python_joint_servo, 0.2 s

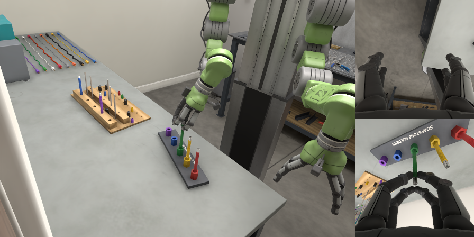R joints -36 -5 27 101 86 155 92, 445 -67 159, 29 -31 -91, 73 69 0, 6, tips 18 -10 147, 18 12 147, -18 5 146, -18 -7 146. L joints 26 -17 76 52 122 145 -173, 452 377 176, 0 0 -100, 0 -100 0, 126, tips 18 74 147, 18 -74 147, -18 -74 147, -18 74 147. Torso joints 831. Base. Camera 1054 394 670, -67 -51 -54, -65 76 8
right.servo_j([-0.620, -0.096, 0.467, 1.758, 1.499, 2.712, 1.606])
right.gripper.move(0.006)
right.move_thumb(0.018, -0.010, 0.147)
right.move_index(0.018, 0.012, 0.147)
right.move_middle(-0.018, 0.005, 0.146)
right.move_ring(-0.018, -0.007, 0.146)
left.servo_j([0.449, -0.300, 1.334, 0.907, 2.135, 2.527, -3.025])
left.gripper.move(0.126)
left.move_thumb(0.018, 0.074, 0.147)
left.move_index(0.018, -0.074, 0.147)
left.move_middle(-0.018, -0.074, 0.147)
left.move_ring(-0.018, 0.074, 0.147)
torso.move(0.831)
base.move(0.000, 0.000, 0.000)

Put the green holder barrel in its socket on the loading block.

right.servo_j([-0.619, -0.088, 0.434, 1.772, 1.528, 2.681, 1.637])
right.gripper.move(0.000)
right.move_thumb(0.018, -0.001, 0.143)
right.move_index(0.018, -0.001, 0.141)
right.move_middle(-0.018, -0.006, 0.140)
right.move_ring(-0.018, 0.003, 0.141)
